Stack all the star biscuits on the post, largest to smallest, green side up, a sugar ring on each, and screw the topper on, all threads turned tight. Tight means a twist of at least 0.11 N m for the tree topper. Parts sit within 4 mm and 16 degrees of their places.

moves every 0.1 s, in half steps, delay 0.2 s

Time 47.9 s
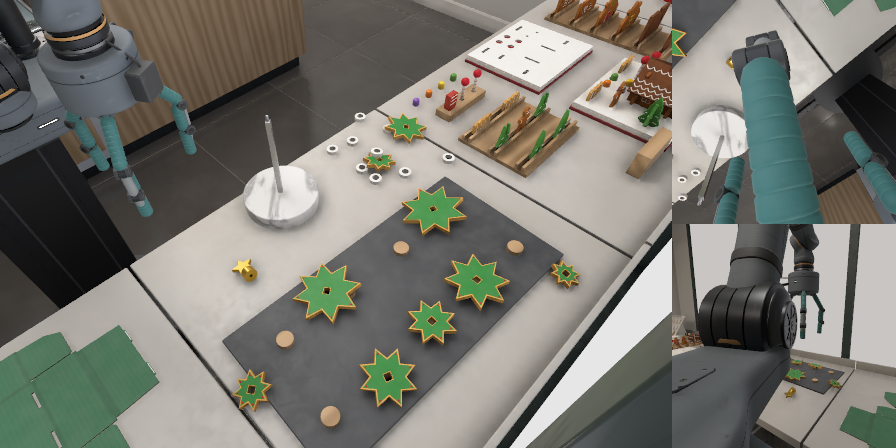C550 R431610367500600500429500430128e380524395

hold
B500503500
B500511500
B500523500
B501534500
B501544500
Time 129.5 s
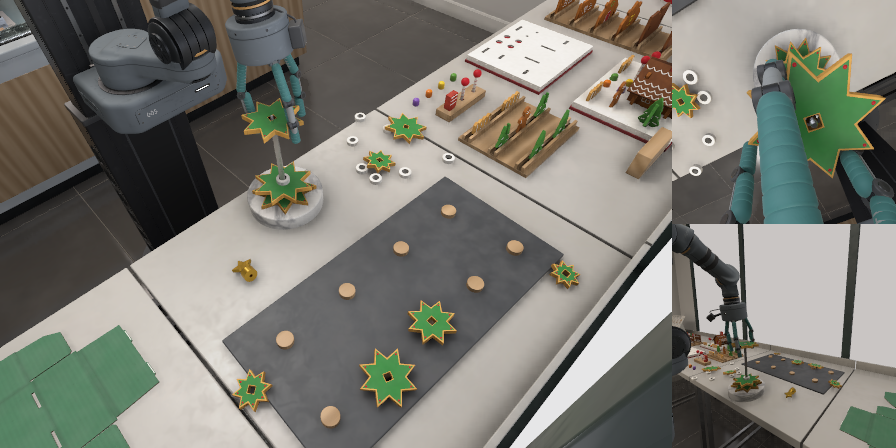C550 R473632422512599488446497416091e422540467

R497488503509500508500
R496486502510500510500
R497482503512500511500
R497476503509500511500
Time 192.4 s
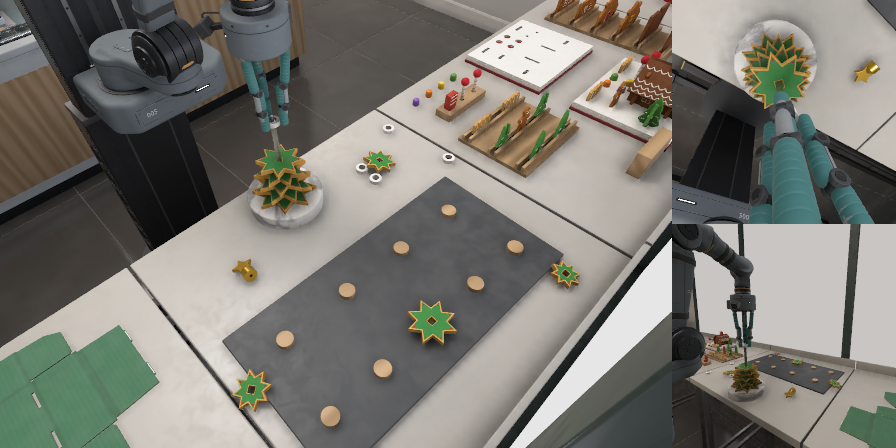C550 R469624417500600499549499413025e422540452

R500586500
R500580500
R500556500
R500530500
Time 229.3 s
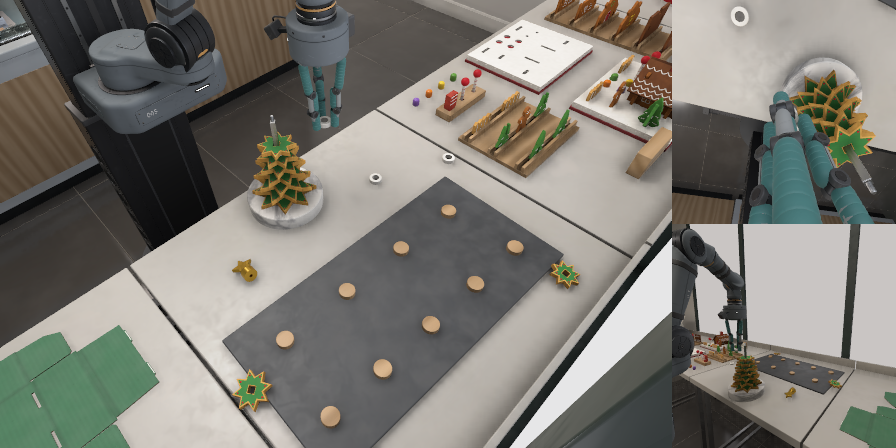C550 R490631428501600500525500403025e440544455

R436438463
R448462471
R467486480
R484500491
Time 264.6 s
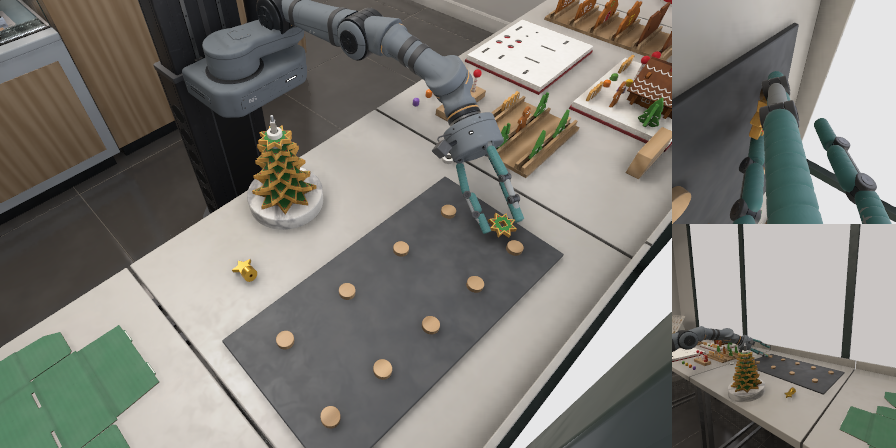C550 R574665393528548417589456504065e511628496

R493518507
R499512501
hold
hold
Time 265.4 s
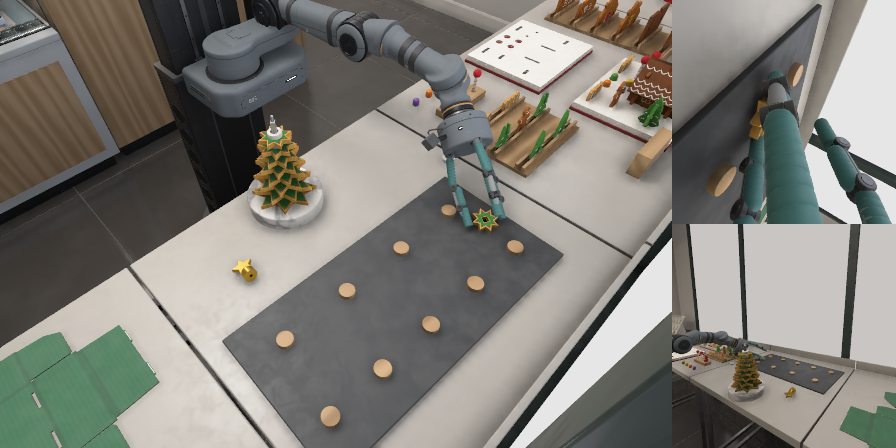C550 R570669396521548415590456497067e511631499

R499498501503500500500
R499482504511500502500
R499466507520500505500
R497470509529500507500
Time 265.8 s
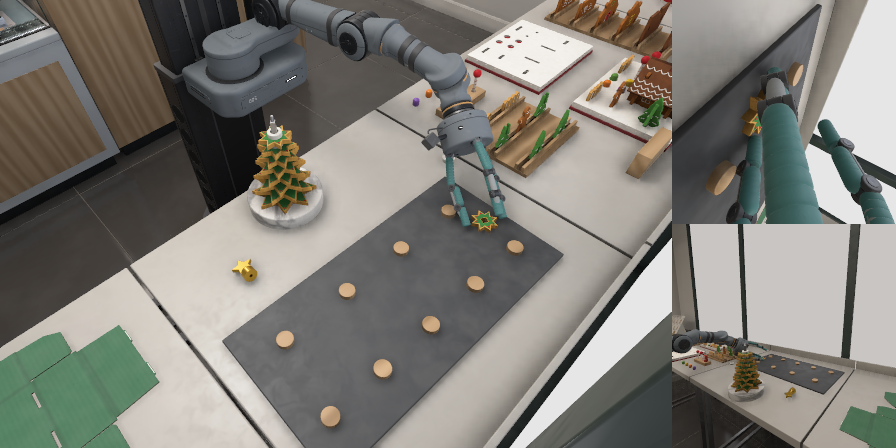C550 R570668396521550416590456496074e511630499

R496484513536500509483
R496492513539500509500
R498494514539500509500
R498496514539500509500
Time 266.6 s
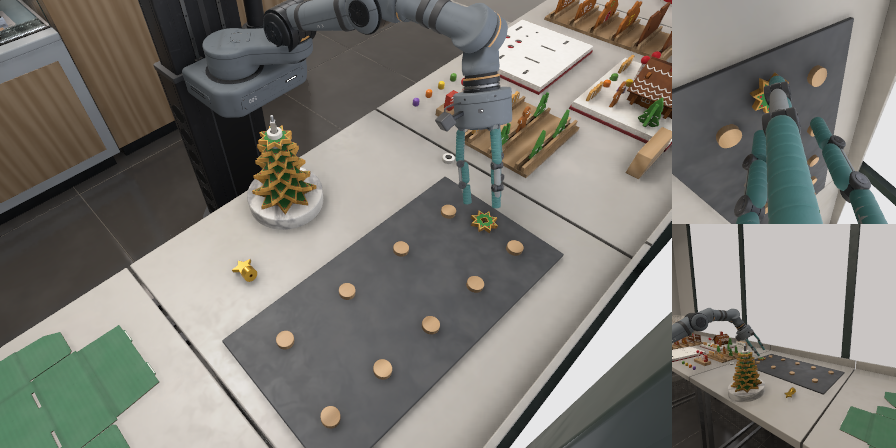C550 R569662402512586450594474478057e516605479

hold
hold
hold
R502520489
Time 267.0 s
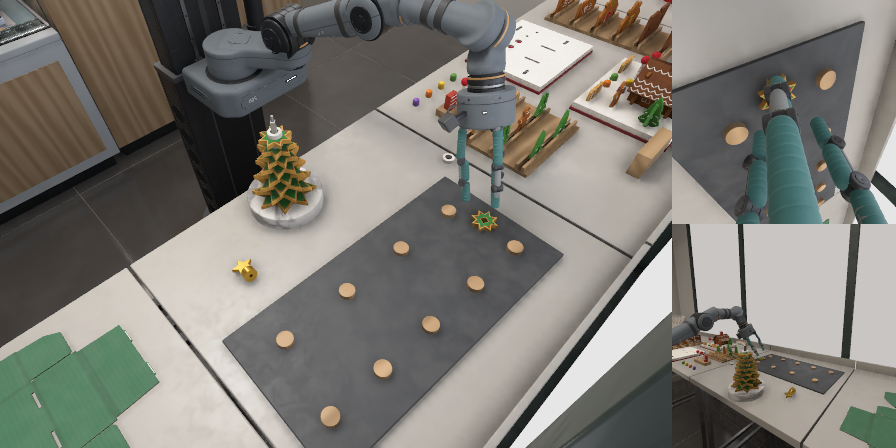C550 R569661403510589456595477477057e517604473

R503540479500498500500
R505542477e504530484
R505530483e503530491
R503520491e503518494
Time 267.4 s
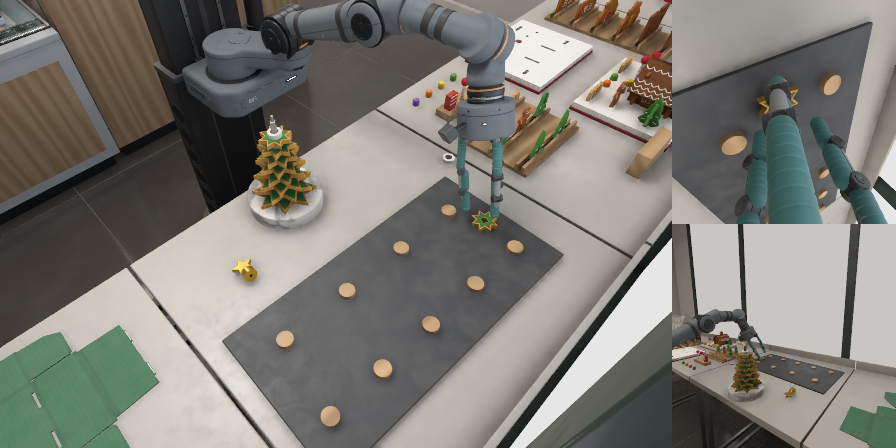C550 R569667399510589456595478477057e517607471

R503514494
R501508496
R499504499
hold
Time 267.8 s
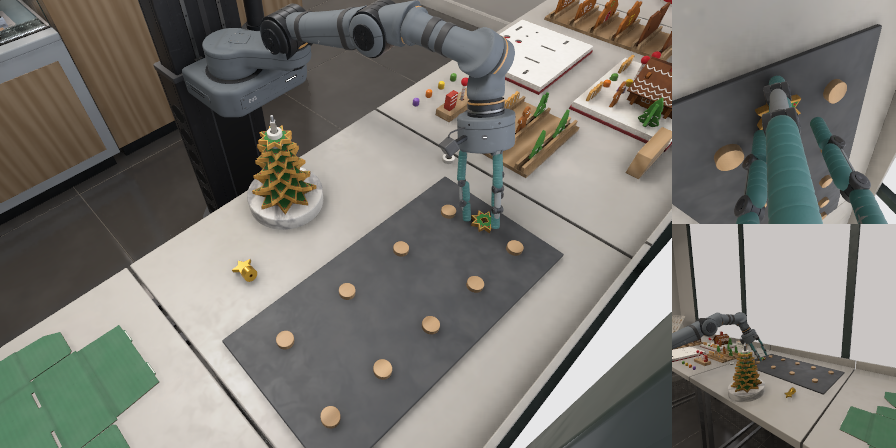C550 R570671398511589456595477477057e518611469

hold
hold
R500502500500500500490
R500502500500500500490
R500502500500500500484
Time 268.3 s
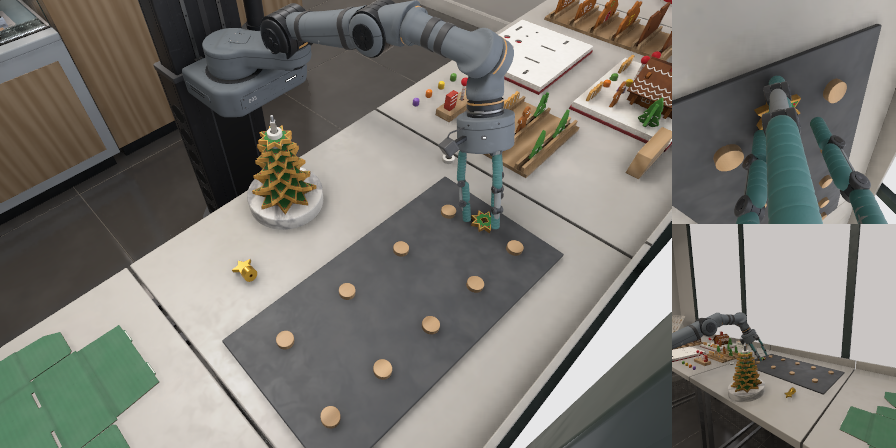C550 R570671398511589456595477477056e518611469

R501502501
hold
hold
R501500501500500500496
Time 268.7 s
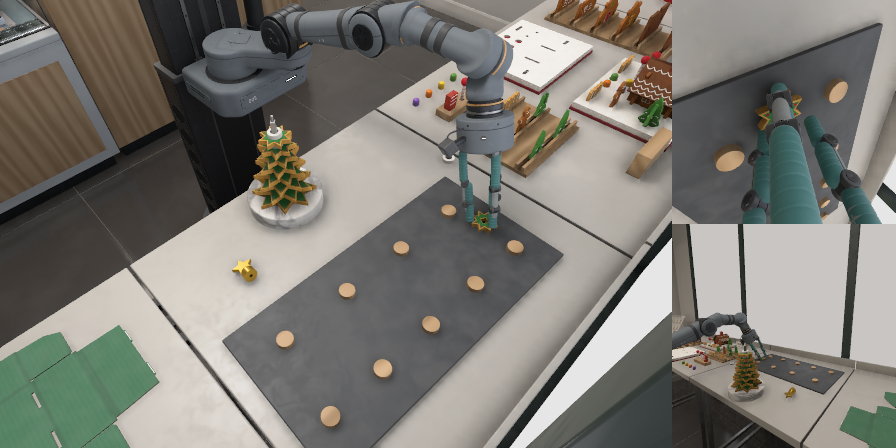C550 R570671397511589456595477477042e518611469

hold
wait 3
R499498499
R499486499e500486500
R500470500e501470499
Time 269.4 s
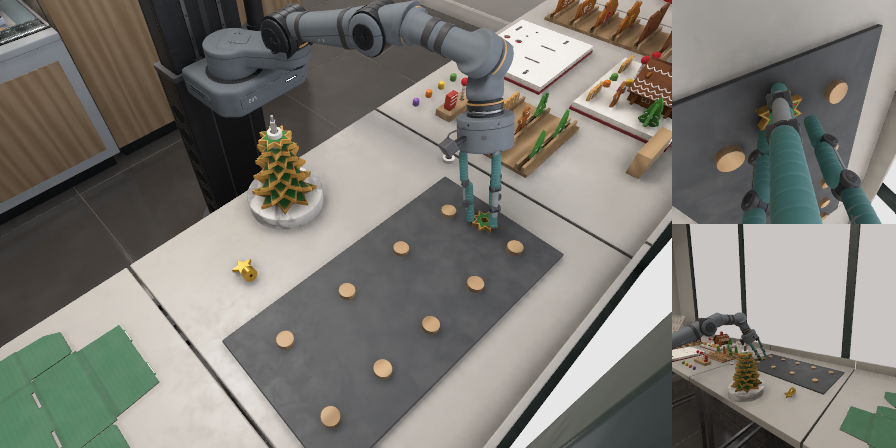C550 R570671398511589456595477477042e518611469

R500456500e500460497
R499452499e498458496
R500458500e500462497
R500466500e500468500
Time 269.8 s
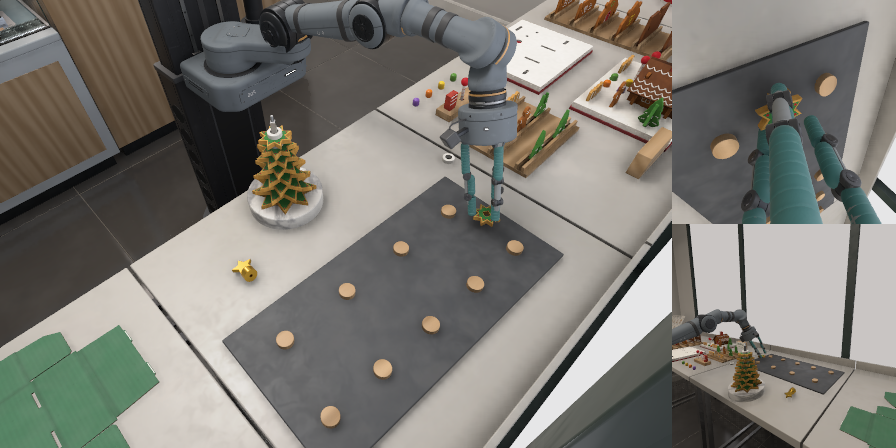C550 R570664398511589456595477477042e518603469

R501470499e500468500
R501466499e500466500
R500464500e500464500
R500466500e500466500
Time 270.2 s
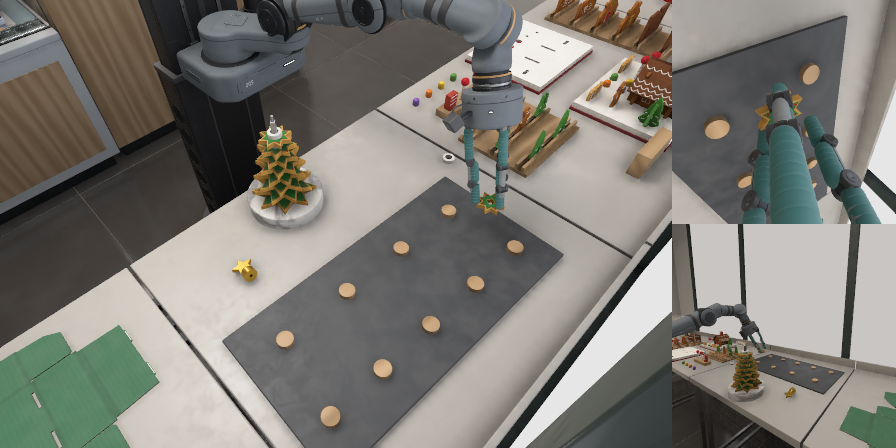C550 R570656398511589456595477477042e518596469

R500468500e501466501
R500464500e501462501
R500464500e501460501
R500476500e501470501
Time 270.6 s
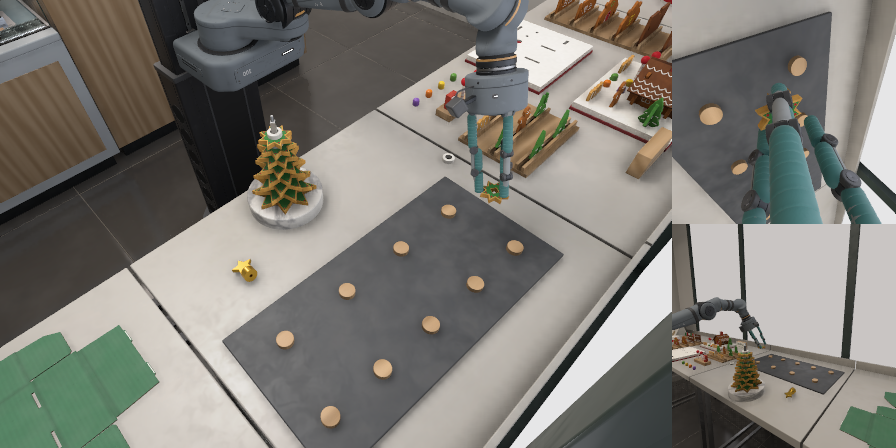C550 R570649398511589456595477477042e518590469

R500492500
hold
hold
hold
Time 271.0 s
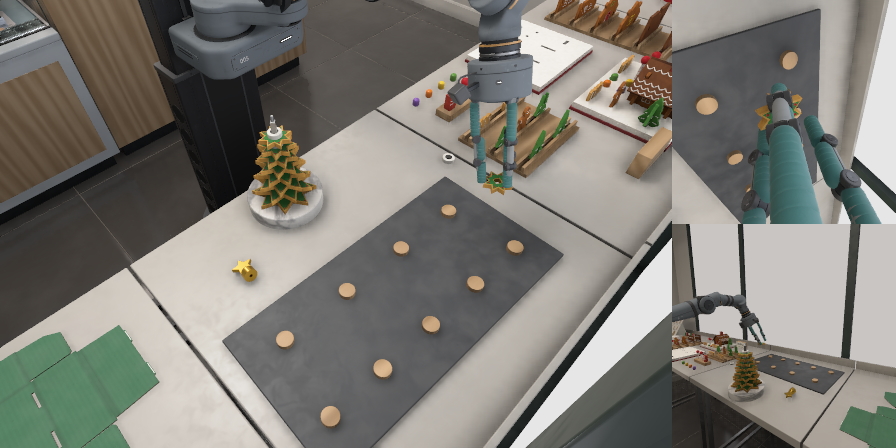C550 R570644397511589456595477477042e518584469

hold
R472490504500516500500
R445482509500530500500
R434476512500536500500
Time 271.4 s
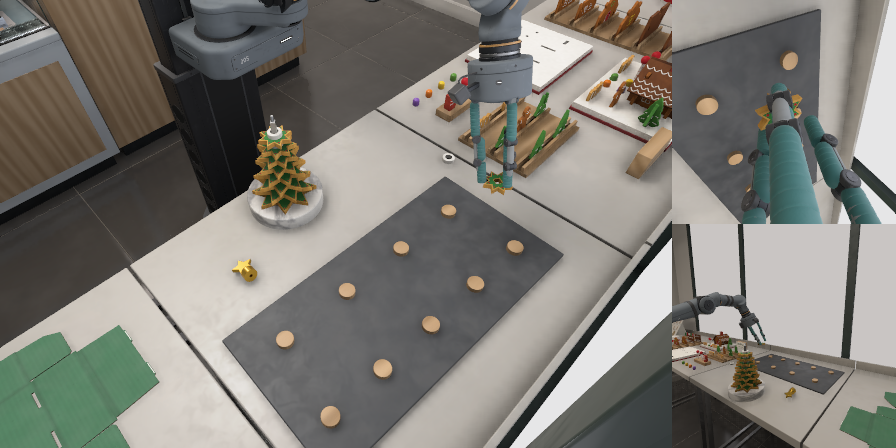C550 R570644398511589456595477477042e518584469

R431476512501538501500
R431478510500538503500
R431480510500540503500
R431478512501540501500
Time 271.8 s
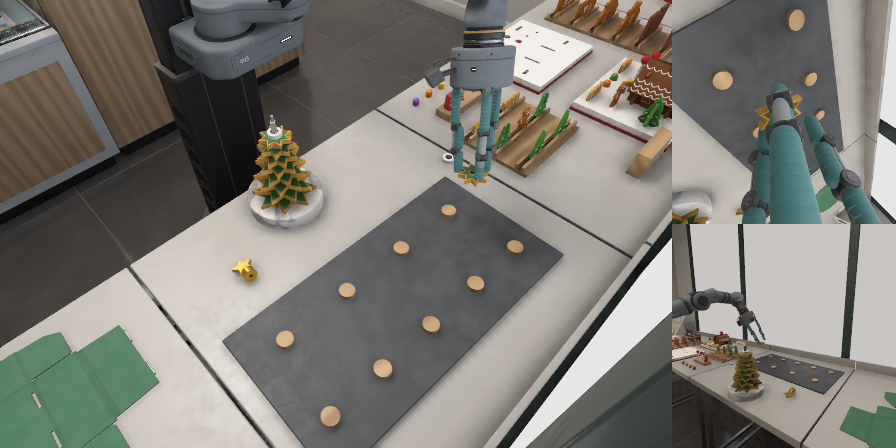C550 R557639400500589454586476455042e515578474

R431478512501538501500e485490508
R431478512501538501500
R433476514500538503500
R432476511500538503500
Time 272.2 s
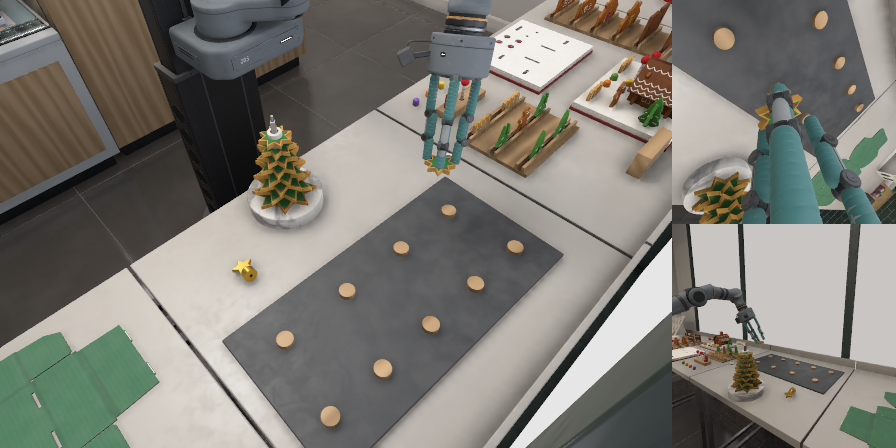C550 R540634402486589457567477429042e510574477

R431478512501540501500
R431478512501540501500
R431480512501538501500
R432478511500538500500
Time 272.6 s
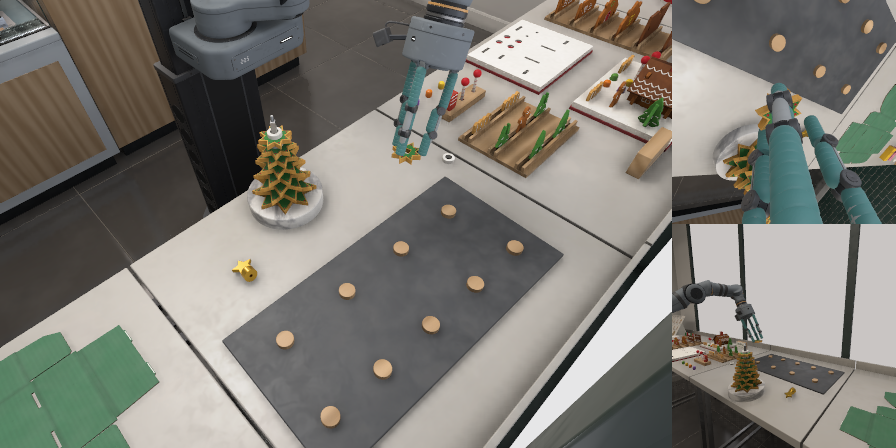C550 R527629404475589462547477415042e508571477

R432478511500538500500
R431478512501538501500
R433478514501538501500e480492484
R434478512501538501500
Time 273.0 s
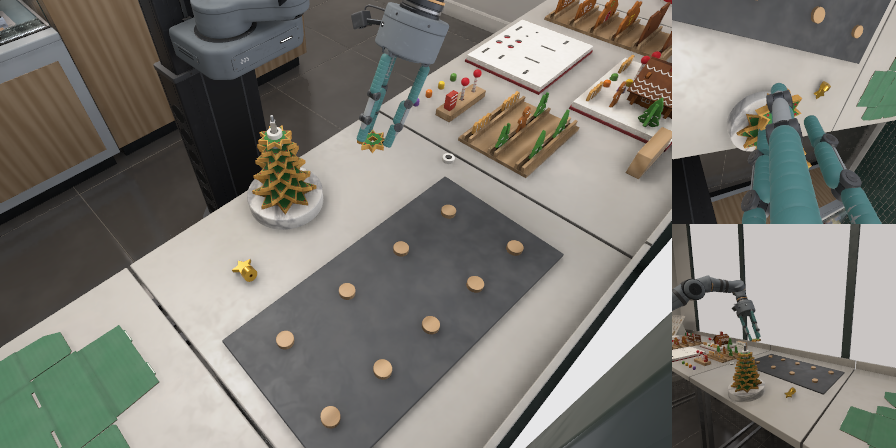C550 R512625407466589471521477405042e503567475

R434478512501538501500
R434480512501538501500
R434480512501538501500
R435478514501538501500
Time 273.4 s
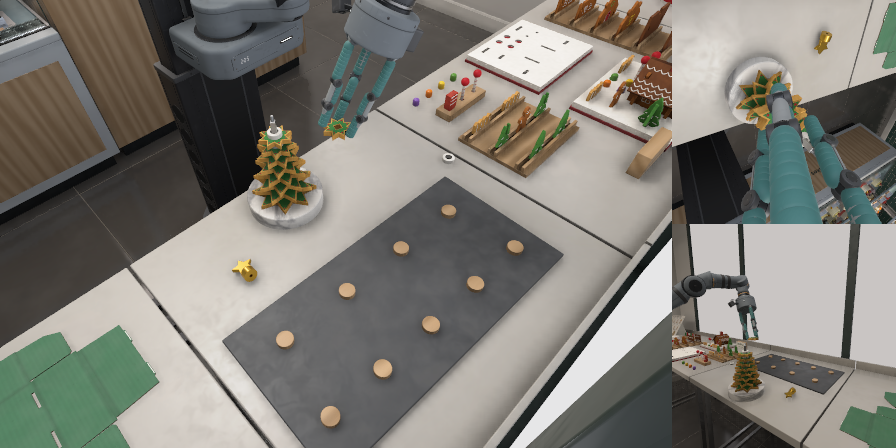C550 R495619410458589484489477403042e496563471

R438478514501536501500
R451484509500528500500
R466490507499520501500
R483496503500510503500
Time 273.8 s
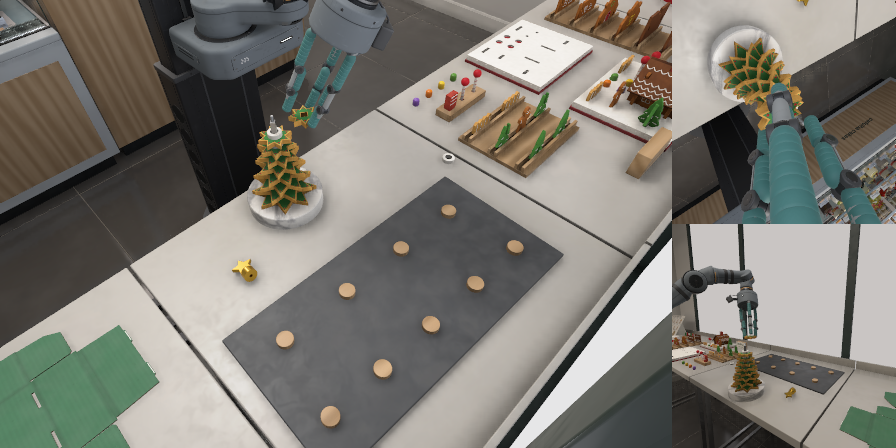C550 R483615412455589495465478409042e491560468

hold
hold
hold
R475504512
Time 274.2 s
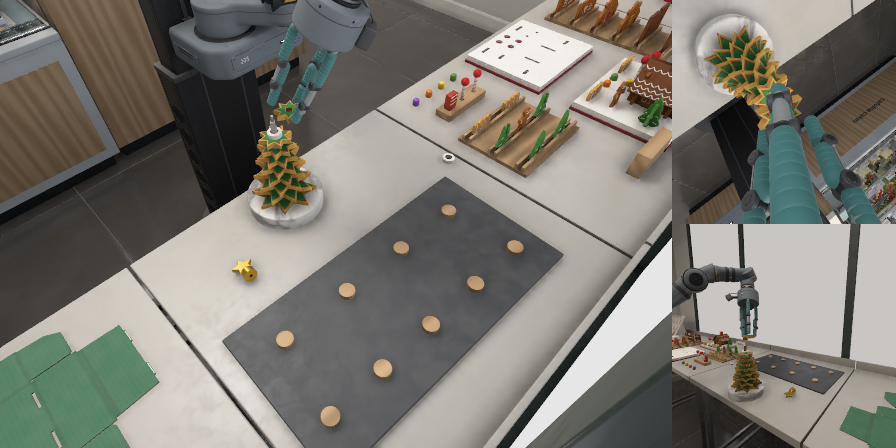C550 R478614413454589499457477413042e489559466

R454510523500498500500e479494538
R460510523e483502530
R476508514e491504516
R489508503e495496506
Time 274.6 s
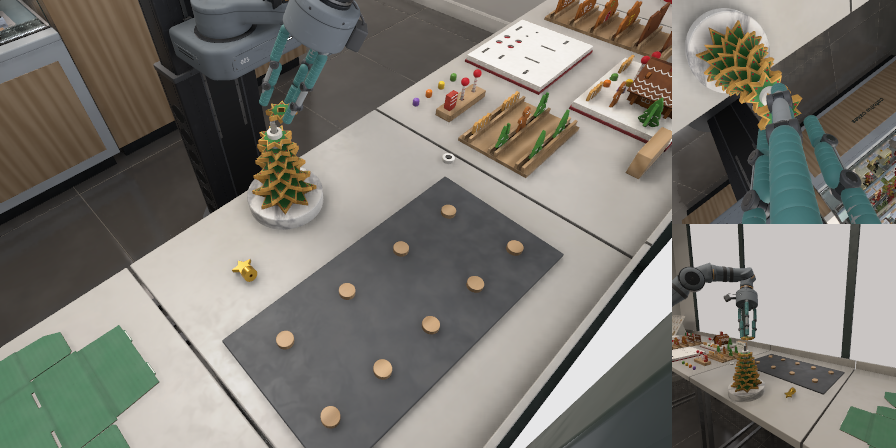C550 R473615415455589499458477412042e486559470

R493506502e497498503
R497512503
R499520501
R500524500
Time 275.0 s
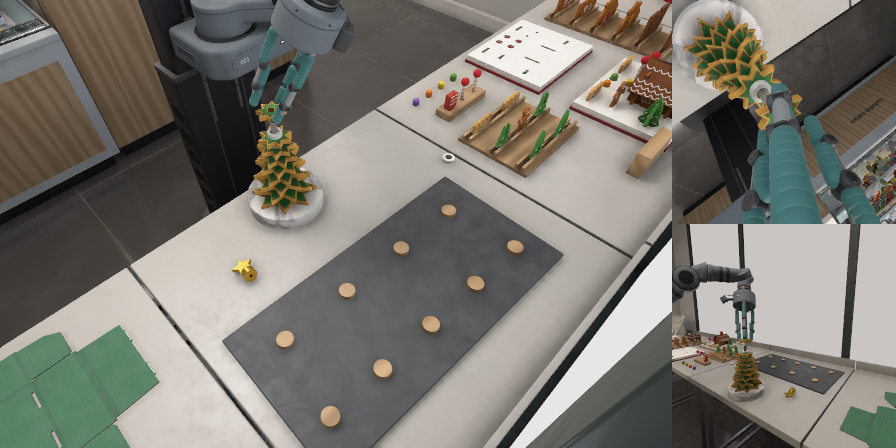C550 R469617417454589499458477412042e485559473

R501522499
R500512500
hold
hold
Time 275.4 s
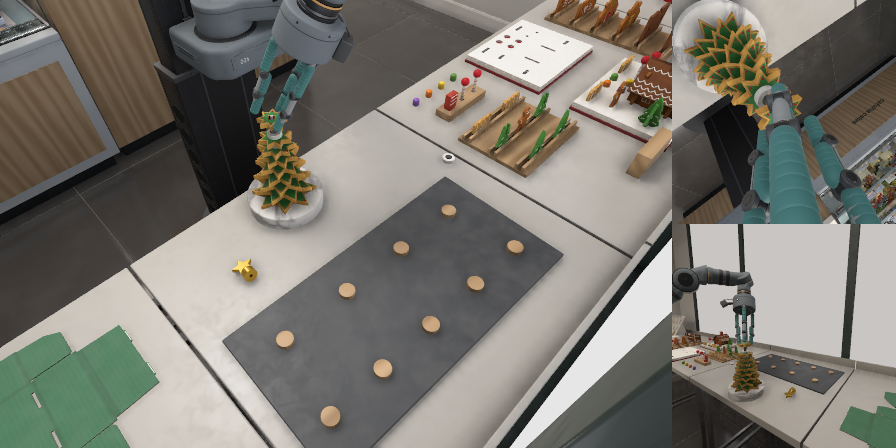C550 R469621417454589499458477412042e485561474

R500510500
R500520500
R500518500
R500512500
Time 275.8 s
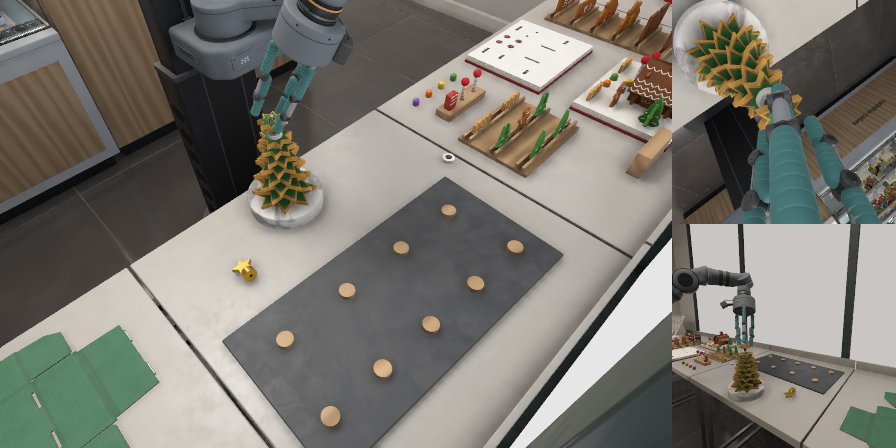C550 R469623417454589499458477412042e485561474

R500508500
hold
hold
hold
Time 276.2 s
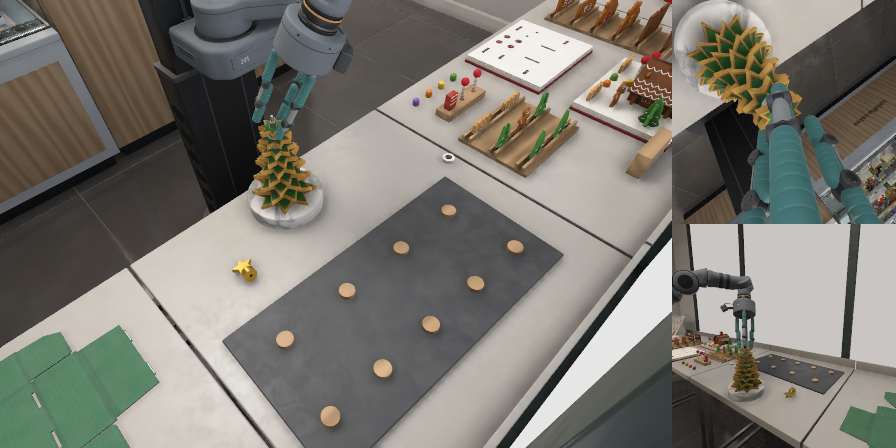C550 R469626417454589499458477412042e485563474

R500498500500500500514
hold
hold
hold
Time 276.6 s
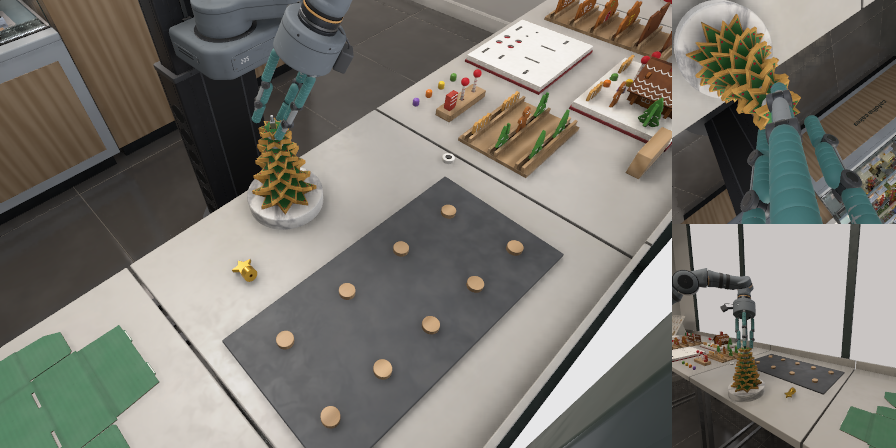C550 R469626417454589499458477412046e485563474

hold
hold
R500486500
R500460500
R514454505500500497484
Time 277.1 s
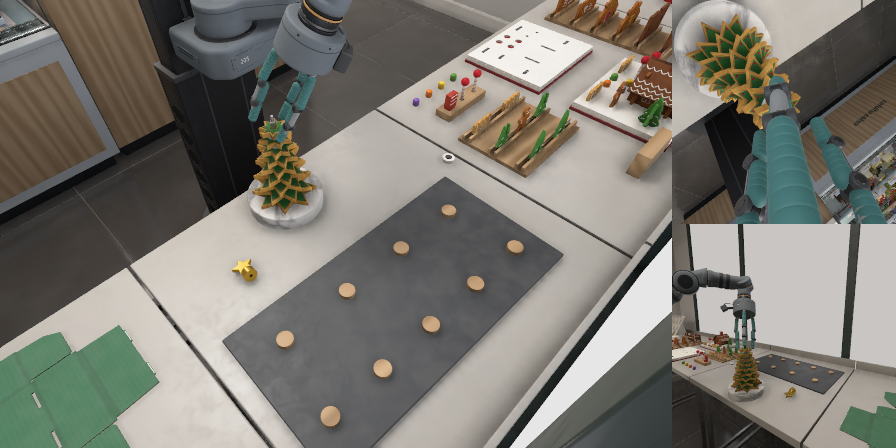C550 R469625417454589499458477412056e485562474

R542472514501500493500
R570502522501500490500
R584532527500502489500e530520512
R589548528499502486500e530530514
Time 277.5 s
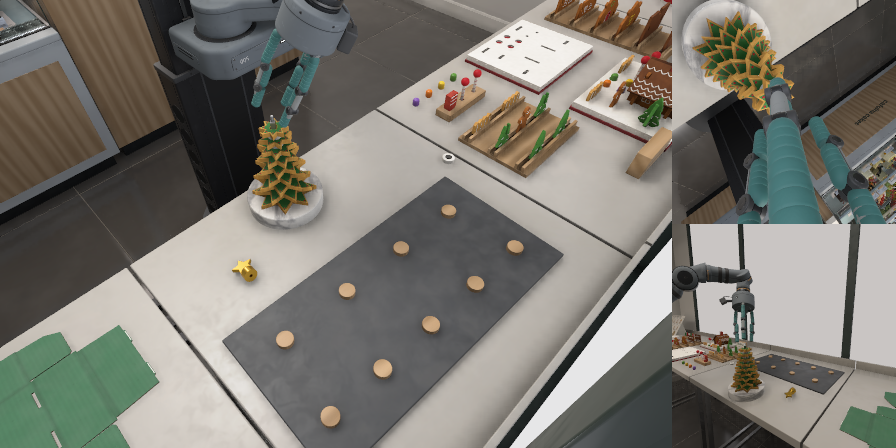C550 R473618419457590499458479412050e486558474

R589550528499500486500e529528519
R589550528499500486500e529526519
R592550528499502486500e532528513
R592550528499502486500e532530513
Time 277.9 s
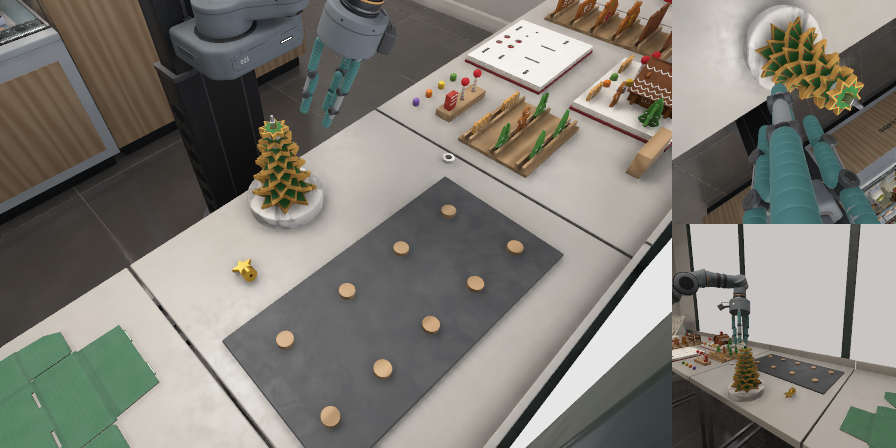C550 R493627425466594499455483412040e492564478

R592550528499500486500e530532517
R590548527499500483500e529538513
R592548528499500483500
R590550527499500486500
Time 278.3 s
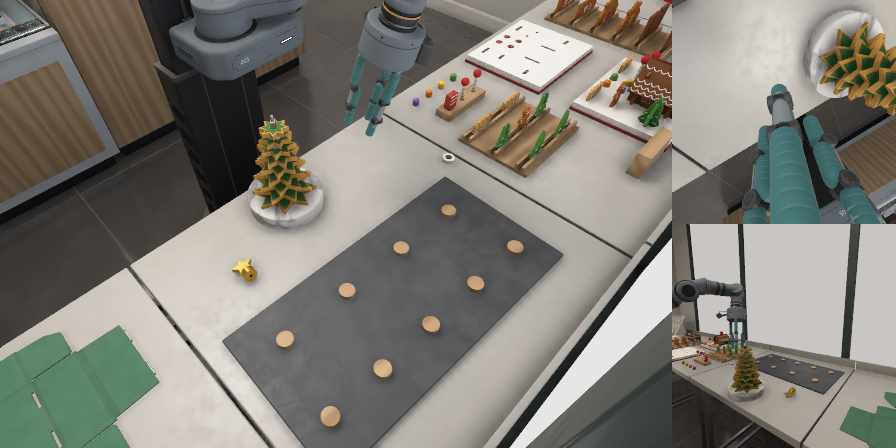C550 R513638431475597500453487413040e500570481

R592550528499502486500
R592550528498502485500
R590548527498500485500
R590548527499500483500e529552513
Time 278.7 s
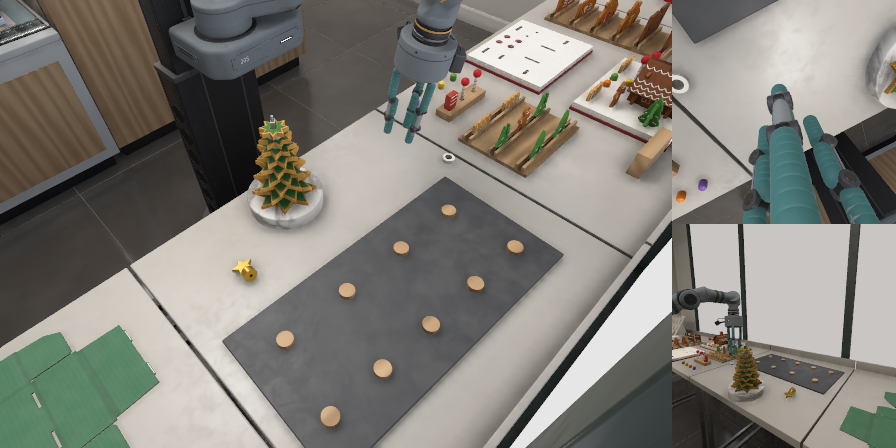C550 R533649438485599500451493413040e507579483

R591550525499500483500
R577542523499500486500
R550528514
R526512505500500494500
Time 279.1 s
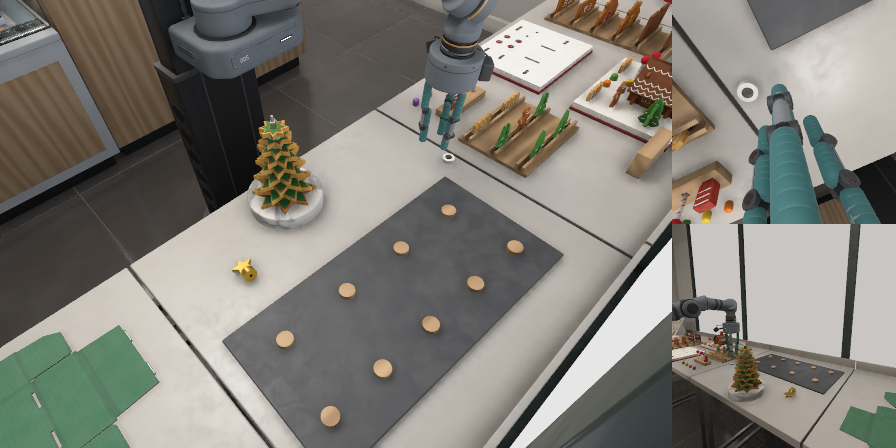C550 R555661445497600500450499414040e516591486

R508504500
R501500499
R500500500499500499500
hold
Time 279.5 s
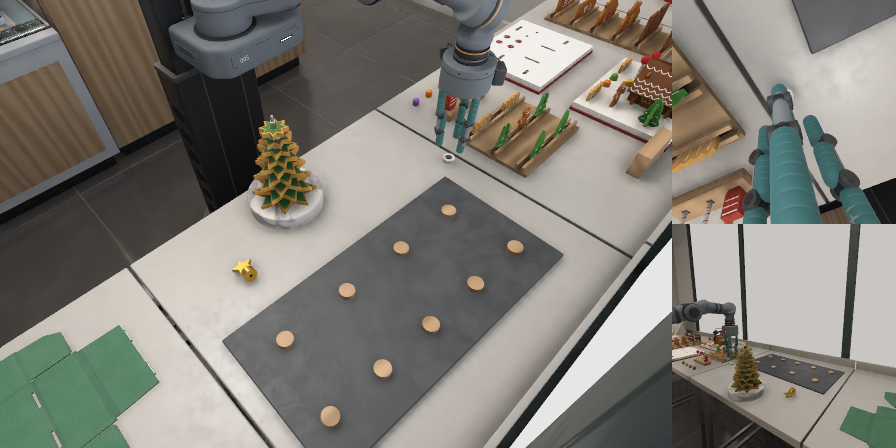C550 R560664446500600500449500414040e517593486

hold
R499522499
R500544497
R500546500
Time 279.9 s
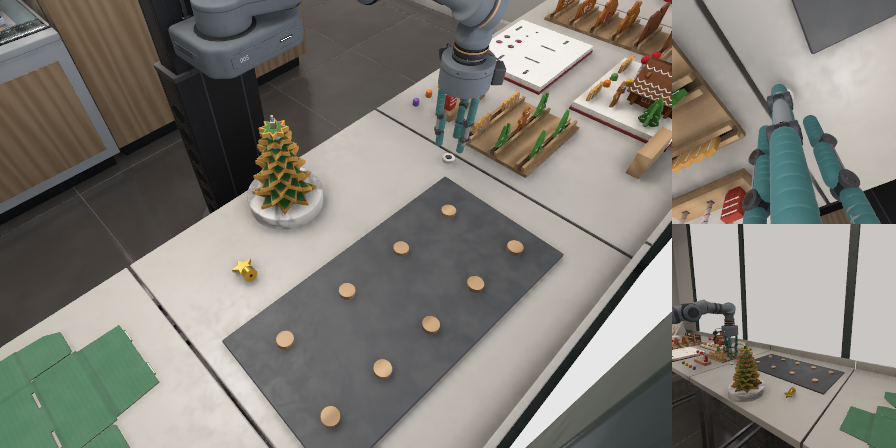C550 R560664446501600500449500414040e517593487

R501536499
R500524500
R500514500
R500508500
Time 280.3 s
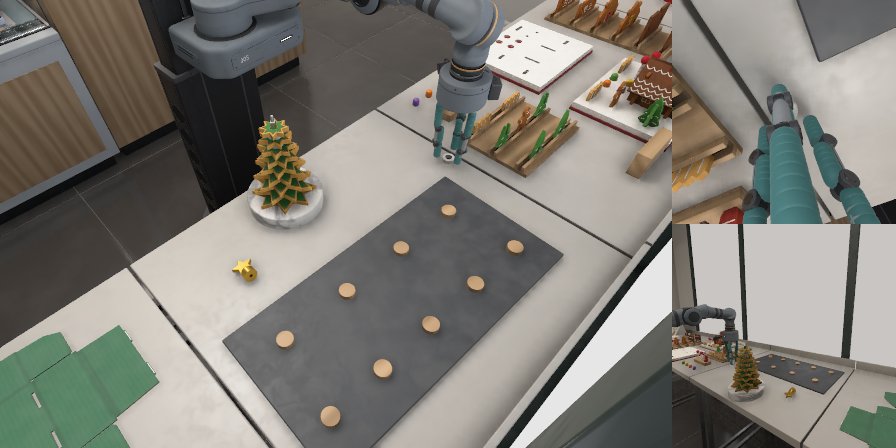C550 R560673446500600500449500414040e517598487

hold
hold
hold
R500500500500500500481
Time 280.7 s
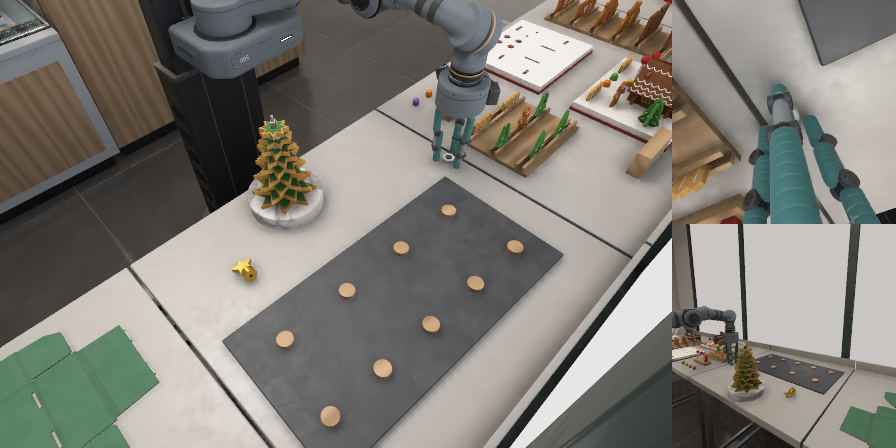C550 R560675446500600500449500414040e517600487

hold
hold
hold
hold
hold
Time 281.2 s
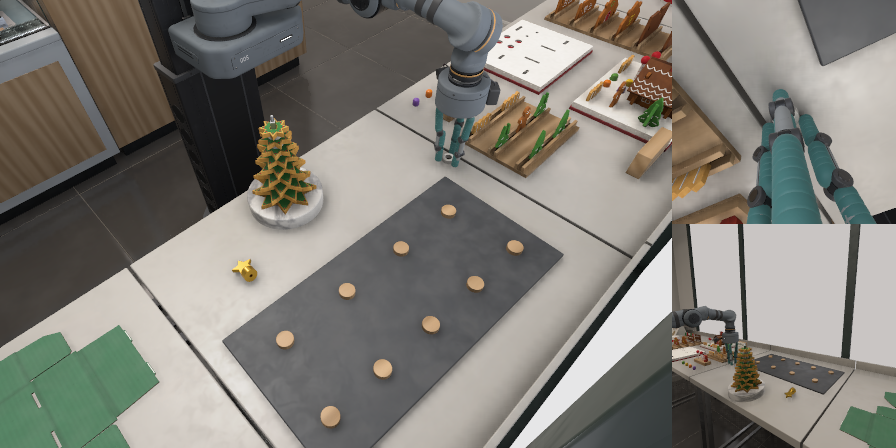C550 R560675446500600500449500414026e517600487

R500488500500500500494
R500466500
R493442499500498500500e497466497
R479426494501494501500e486454498
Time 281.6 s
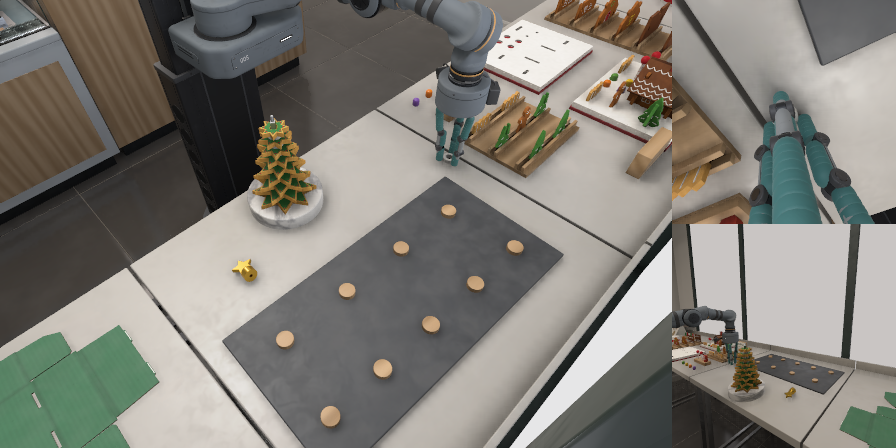C550 R560673446501600500449500414025e517597487

R456424486501488501500e472448498
R431432480501482501500
R414442475501478501500
R411446472501476501500
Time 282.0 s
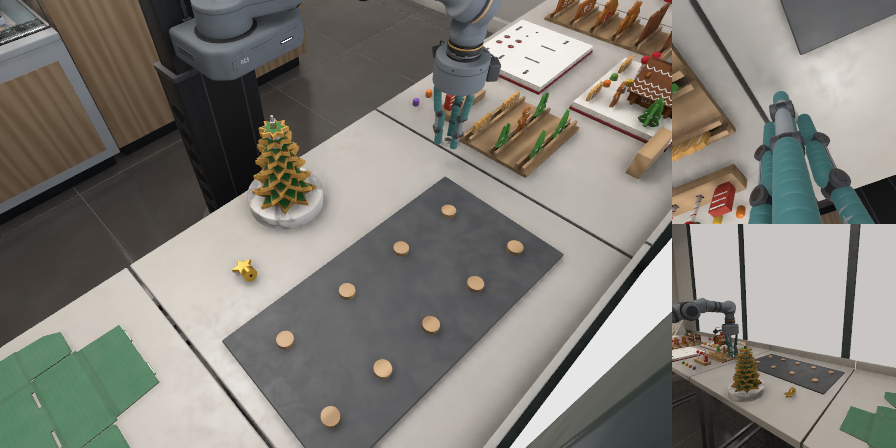C550 R555659444501600499454500411025e514590487

R411446472500476503500
R411446472500476503500
R411446475500476503500e453456492
R411446472501478501500e450462492
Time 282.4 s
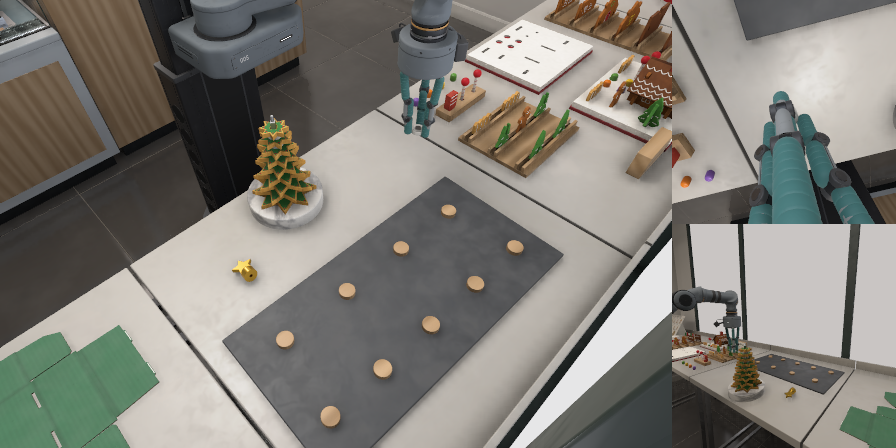C550 R537647438501600499470500405025e501578486

R411446472501478501500
R411446472501476501500
R411446472500476503500
R411446472500476503500
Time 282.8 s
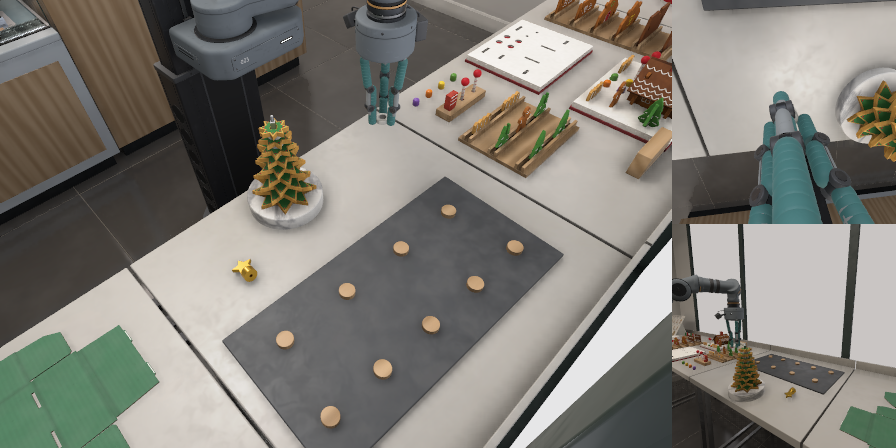C550 R517634432501600499487499401025e490568485

R411448472501476501500
R408452472501476501500
R407462471501476501500e461480475
R403472469500476500500e457490476
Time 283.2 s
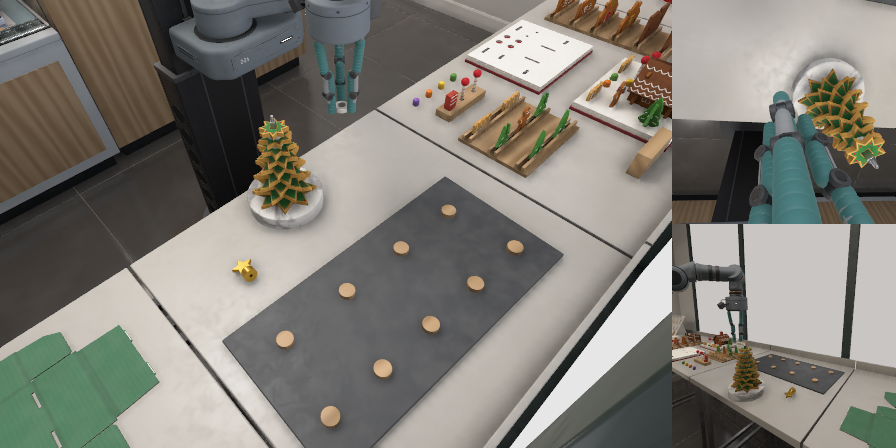C550 R497622426500600499506499400025e481559482

R417482472500480500500
R444492484501486501500
R473500491500492503500
hold
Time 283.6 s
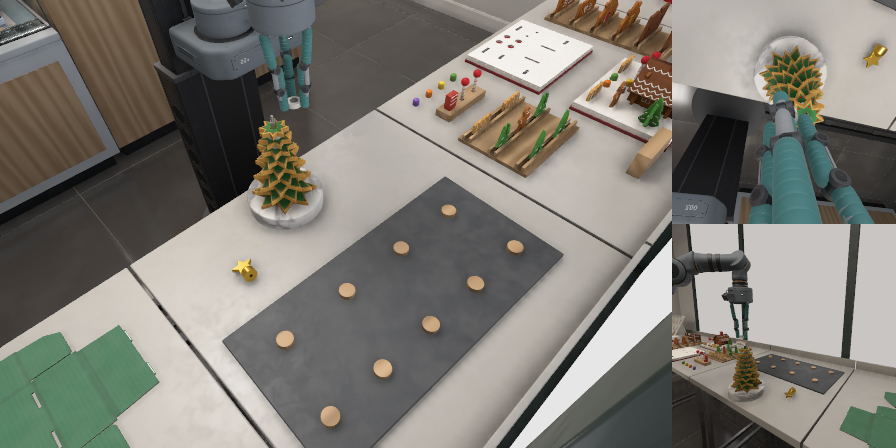C550 R477616419501600500523499403025e472555477

hold
hold
hold
R486508495
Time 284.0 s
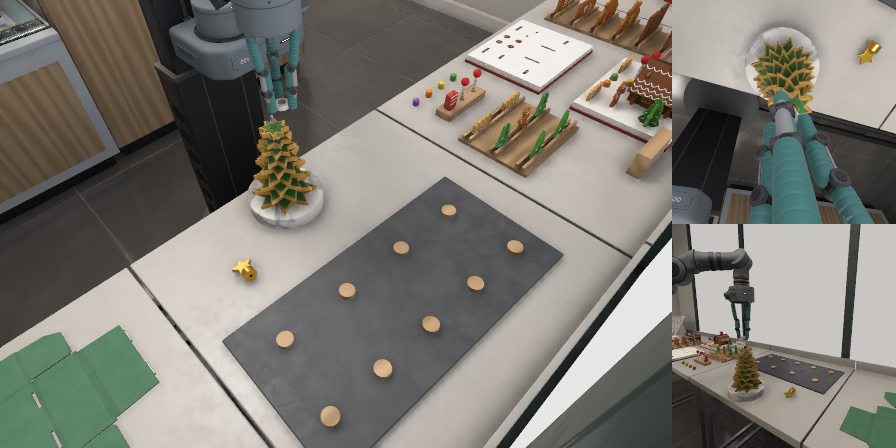C550 R474616418500600500526500404025e470555476

R474514492
R476512494
R484508496
R493504499
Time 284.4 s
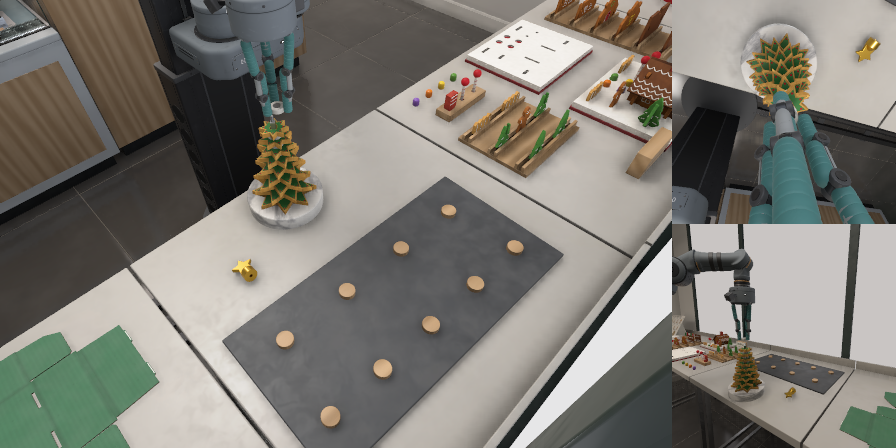C550 R471617417500600500526500404025e469555475

R497504500499500501500
R499512499
R500520500
R500524500
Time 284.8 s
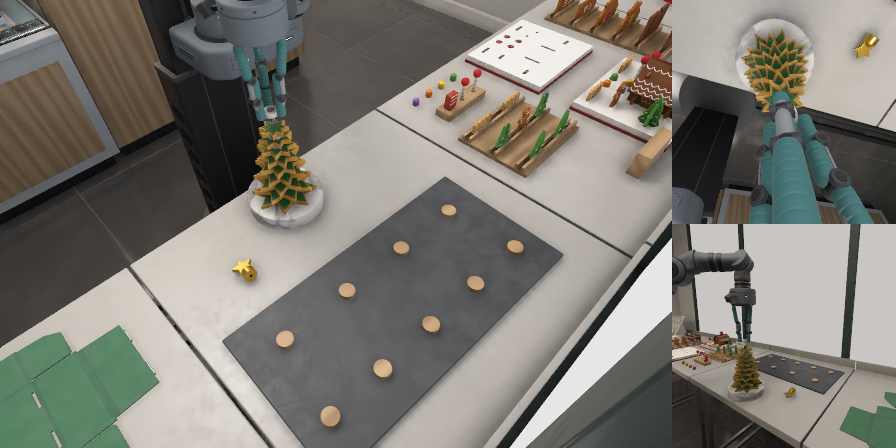C550 R468618417499600499526500404025e468555475

R500522500
R500512500
hold
hold
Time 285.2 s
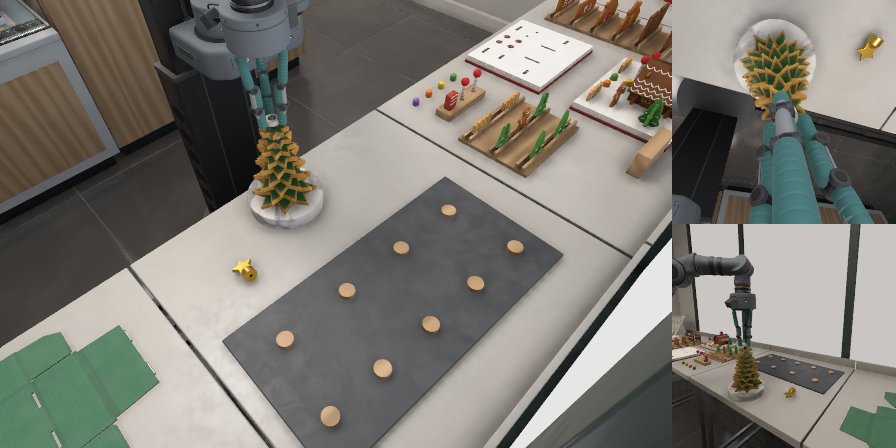C550 R468624417499600499526499404025e468557476

R500506500
R500510500
R500508500
hold
